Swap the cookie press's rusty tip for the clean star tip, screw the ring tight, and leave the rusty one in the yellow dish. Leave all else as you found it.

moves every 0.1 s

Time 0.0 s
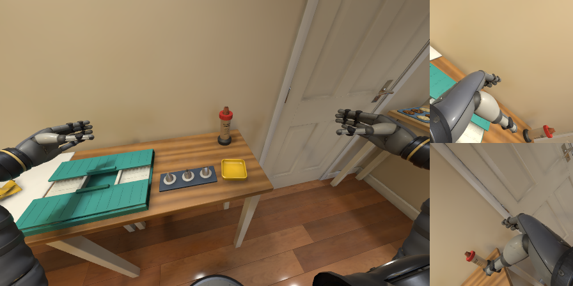C540 R592554340418517555556498583096t515488623i521606624m504606625r487607622l472604602e606618254 L406561340576514563565487425096t515512623i521394624m504394625r487393622l472396602e401620250

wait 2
Li501500500r500511501l500502501
Li502500500m501500500r500542494l502524507
Li502500500m502500500r502563467l506554496
Lr503550448l507561468
Ll505538455
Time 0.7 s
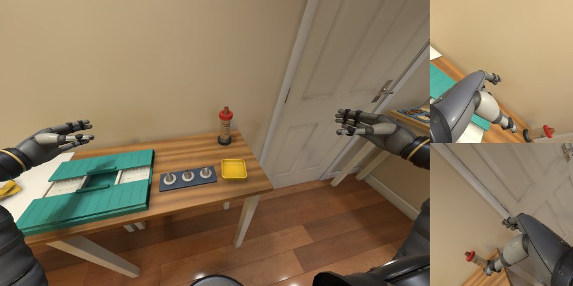C540 R592554340419517555556498583096t515488623i521606624m504606625r487607622l472604602e606618254 L406561340576514563565487425096t515512623i523395624m506394625r489457590l477451597e401620250

Ll501511465
Ll500500486
Lr500500495l501500495
Ll501499497
Ri501500500r500489501l500498501 Lr500500498l501500498
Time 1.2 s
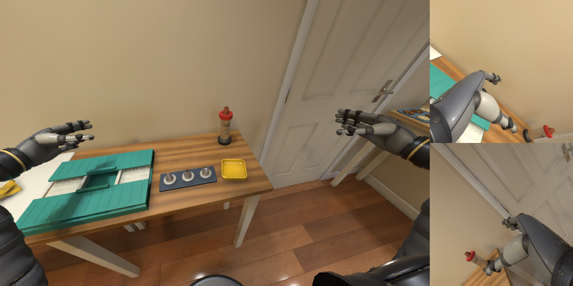C540 R592554340419517555556498583096t515488623i521606624m504606625r487607622l472604602e606618254 L406561340576514563565487425096t515512623i523394624m506394625r490460567l479462561e401620250

Ri502500500m501500500r500458494l502476507 Lr500500499l500499499
Ri502500500m502500500r502437467l506446496
Rm502500500r503450448l507439468
Rl505462455
Rl501489465
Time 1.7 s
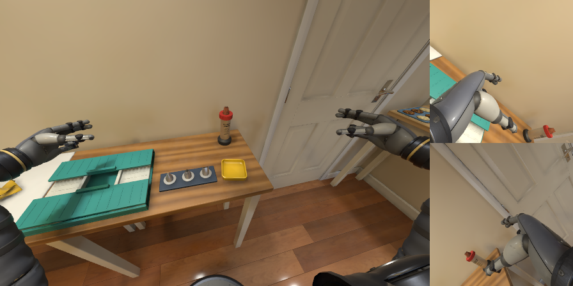C540 R592554340419517555556498583096t515488623i523606624m506606625r490540575l479538577e606618254 L406561340576514563565487425096t515512623i523394624m506394625r490460566l479461560e401620250

Rl500500486
Rr500501495l501500495
R500498500l501501497 L500498500
R500494500l500501497e500494500 L500494500e500494500
R500489500r500500499l500501499e499489500 L500489500e500489499
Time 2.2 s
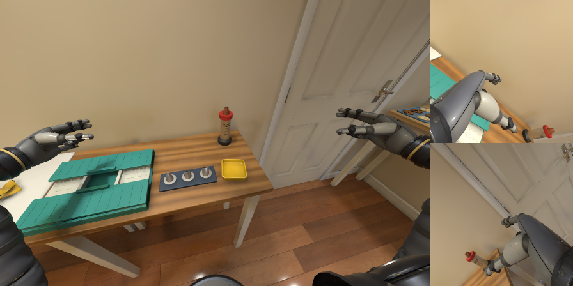C540 R592554340418517555556498583096t515488623i523606624m506606625r490541567l479539560e606617255 L406560340576514563565487425096t515512623i523394624m506394625r490460566l479461560e401620251

R500484500e499483499 L500484500e501483499
R500479499e500479500 L500479499e500480500
R500474499e503476502 L500474500e498476502
R500473500e504476503 L500474500e497476503
R500476500e502477501 L500477500e499478502
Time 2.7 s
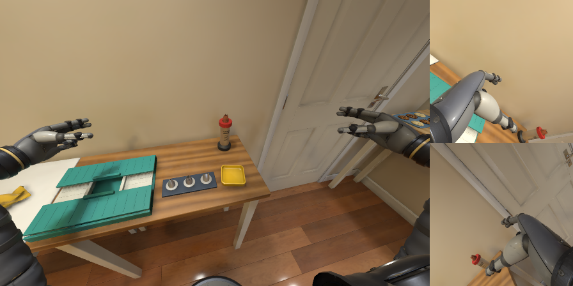C540 R592553340419517555556498583096t515488623i523606624m506606625r490540566l479539560e607615255 L406559340576514563565487425096t515512623i523394624m506394625r490460566l479461560e400618251

R500479500e500479500 L500479500e500479500
R500480500e499480499 L500478500e500479500
R500479500e500479500 L500478500e500479500
R500480500e499480499 L500480500e501479499
R500479500e499479500 L500480500e501479499
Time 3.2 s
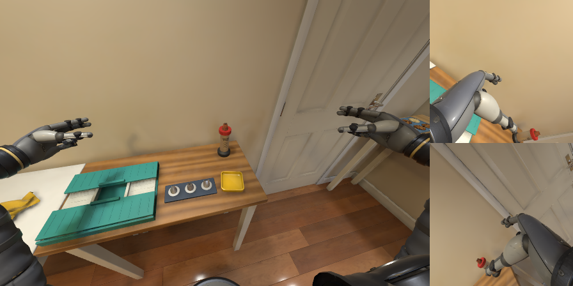C540 R592553340419517555556498583096t515488623i523606624m506606625r490540566l479539560e607616255 L406559340576514563565487425096t515512623i523394624m506394625r490460566l479461560e400619251

R500479500e500479500 L500479499e500479500
R500480500e500480500 L500479499e500480500
R500480500e500480500 L500480500e500480500
R500480500e500480500 L500480500e500479500
R500480500e500480500 L500480500e500480500
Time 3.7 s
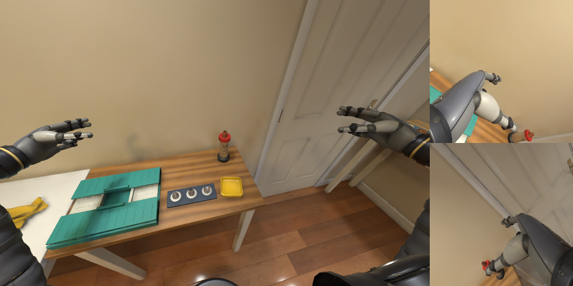C540 R592553340419517555556498583096t515488623i523606624m506606625r490540566l479539560e607616255 L406559340576514563565487425096t515512623i523394624m506394625r490460566l479461560e400619251

R500480500e500480500 L499479500e500480500
R500479500e500480500 L499479500e500479500
R500480500e499480499 L500480500e501480499
R500480499e499480499 L500481500e501480499
R500482499e498481498 L500482500e502481498
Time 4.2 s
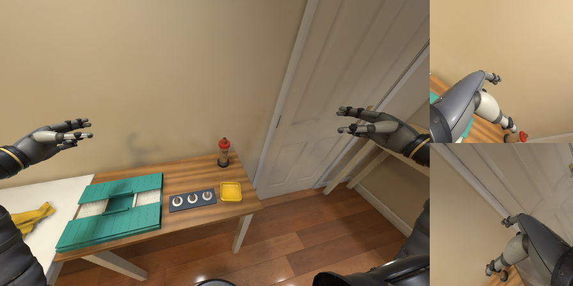C540 R592553340419517555556498583096t515488623i523606624m506606625r490540566l479539560e607617255 L406559340576514563565487425096t515512623i523394624m506394625r490460566l479461560e400619251

R500486500e496484497 L500486500e503484497
R500492500e497490498 L500492500e503490497
hold
hold
hold
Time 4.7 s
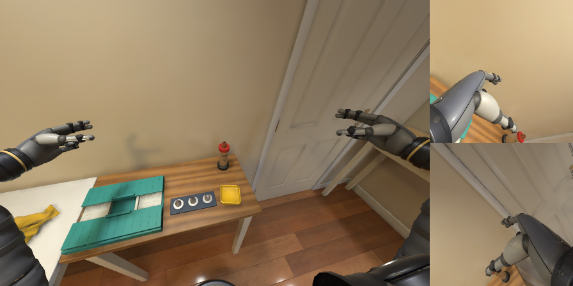C540 R592555340419517555556498583096t515488623i523606624m506606625r490540566l479539560e606618254 L406561340576514563565487425096t515512623i523394624m506394625r490460566l479461560e401620250

hold
hold
B502500497
B510500484
B520499466
